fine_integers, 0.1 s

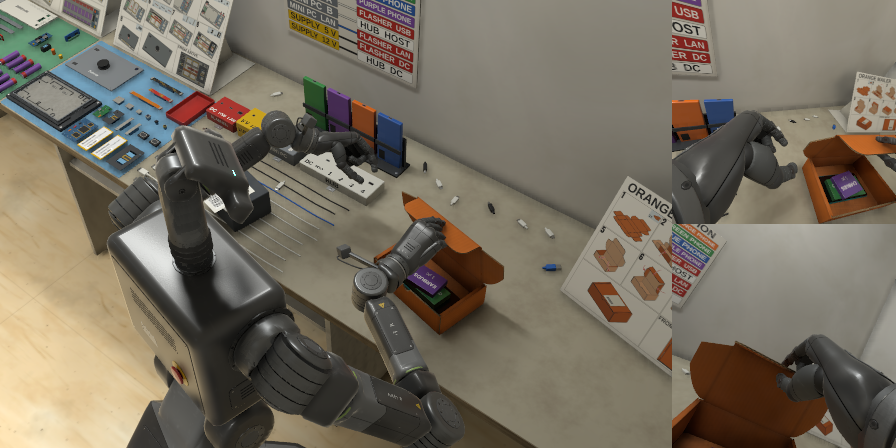R 530 1 966, 79 17 -59, 60 -2 80, 0, tips 16 46 121, 14 75 128, 6 46 63, -10 43 55, -22 42 50. L 537 229 978, 13 -76 -64, -99 -12 -5, 17, tips 15 -24 124, 16 -69 125, 6 -44 74, -10 -40 66, -22 -39 60. Base. Camera -350 -838 2299, 41 55 -73, 78 -63 -3
53011,149,96613,16479,17624,10066,0,1609,4557,12135,1377,7500,12804,628,4550,6264,-1005,4341,5538,-2213,4203,5046,53659,22863,97755,18196,-16452,8996,1700,1524,-2404,12399,1555,-6853,12501,626,-4353,7440,-986,-4029,6586,-2150,-3920,5980,0,0,0

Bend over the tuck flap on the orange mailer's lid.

53431,3,94415,16634,17733,9869,1247,1504,2775,12387,1456,6818,12464,628,4439,6835,-1004,4131,6051,-2165,3996,5503,53759,22873,97701,18207,-16454,8974,1731,1537,-2379,12402,1542,-6885,12505,617,-4351,7504,-989,-4030,6609,-2088,-3920,6026,4,-13,-3
